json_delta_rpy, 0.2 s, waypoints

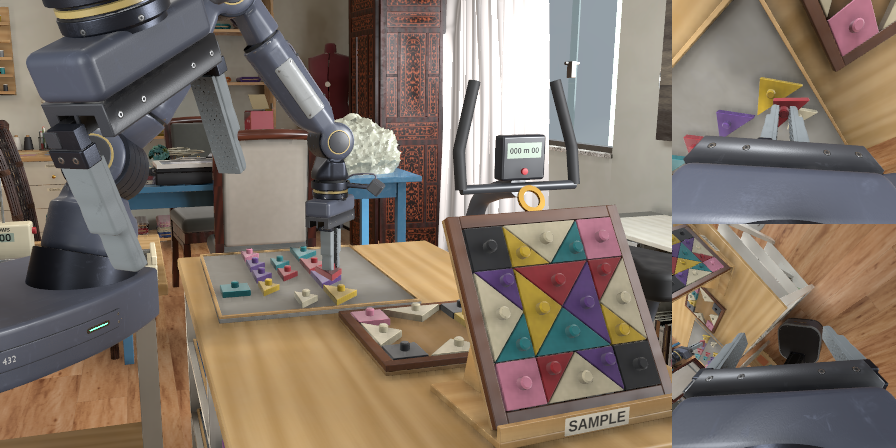R 603 -236 1125, 0 39 -92, 4 -92 -39, 110. L 294 508 881, -1 0 -100, 6 -100 0, 14. Base. Camera 919 -591 1197, -48 86 -19, 87 49 -1

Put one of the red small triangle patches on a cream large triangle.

{"right": {"position": {"x": -0.1, "y": -0.1, "z": 0.1}, "rotation": {"roll": 0.1, "pitch": 0.0, "yaw": 0.0}}, "left": {"position": {"x": 54.3, "y": -17.5, "z": 0.2}, "rotation": {"roll": -0.2, "pitch": -0.4, "yaw": 6.0}, "grip": 0.10}, "base": {"forward": 0.1, "left": -0.1, "turn_left": 0.0}}
